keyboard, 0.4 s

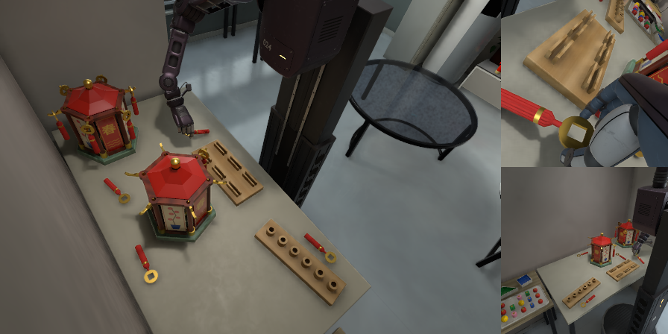R -145 854 816, 0 100 0, 61 0 -80, 23, tips 13 14 104, 13 63 105, 5 37 61, -8 34 54, -18 33 49. Base. Camera 910, 10 78 61, 99 -12 0

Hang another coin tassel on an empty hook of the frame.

> r37 x3
